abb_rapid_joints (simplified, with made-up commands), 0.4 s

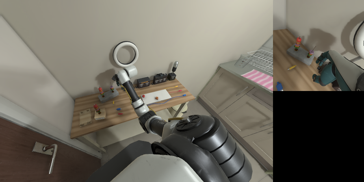R joints 28 9 98 13 -87 5, 566 -257 169, 2 11 -99, 100 -1 2, 38, tips 15 20 124, 24 73 125, 6 73 125, -10 40 66, -21 39 60. Torso joints 455. Base. Head -36 47. Camera 56 -50 697, 55 -39 -74, -59 -81 0
MoveAbsJ [27.8,8.5,98.0,13.1,-87.3,5.3], v10, fine, tool0;
g_MoveTo 37.6;
Set_thumb [14.5,20.1,124.0];
Set_index [23.9,72.7,125.1];
Set_middle [5.8,72.8,125.3];
Set_ring [-9.8,40.1,66.1];
Set_little [-21.2,39.0,59.6];
Set_torso [455.2];
Set_base [0.0,0.0,0.0];
Set_head [-35.9,47.4];

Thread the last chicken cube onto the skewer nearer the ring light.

MoveAbsJ [14.0,25.4,108.7,22.2,-83.7,23.4], v300, fine, tool0;
g_MoveTo 38.1;
Set_thumb [14.6,20.0,124.1];
Set_middle [5.8,73.1,124.8];
Set_ring [-9.9,40.1,66.0];
Set_little [-20.9,39.0,59.6];
Set_base [0.0,0.1,0.0];
